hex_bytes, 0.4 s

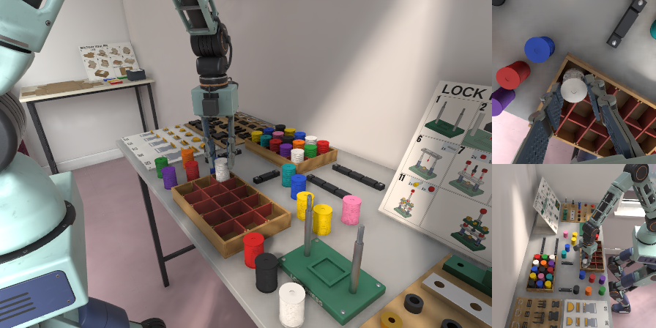R -80 319 698, 0 100 0, 98 0 -20, 35. Base. Camera 1184, -2 43 90, 100 5 0

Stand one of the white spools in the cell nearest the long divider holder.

8048028FE800800800C67800800800
